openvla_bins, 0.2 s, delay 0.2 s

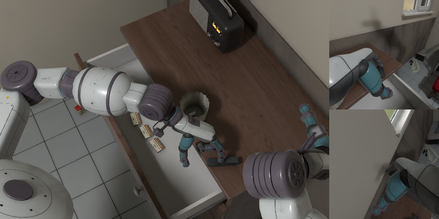R 358 45 855, 29 -57 77, 79 60 14, 119, tips 21 -14 152, 30 130 154, 6 130 155. L 121 159 1240, 14 83 54, -99 14 5, 59, tips 21 -5 153, 21 -113 154, 8 -54 93. Camera 2102, -3 -49 -87

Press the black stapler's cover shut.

128 128 128 128 128 128 255 128 128 128 128 128 128 128 128 128 128 126 125 128 128 128 122 128 128 128 128 128 128 128 128 128
